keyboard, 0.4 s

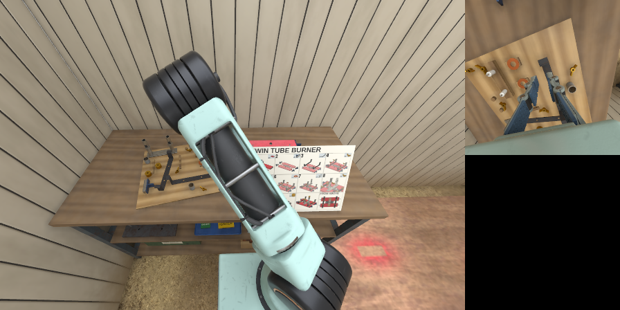R -129 621 507, 0 100 1, 14 1 -99, 22. Base. Head -2 48. Camera 728, 0 75 66, 100 0 0

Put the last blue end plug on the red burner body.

> a94 s27 q1
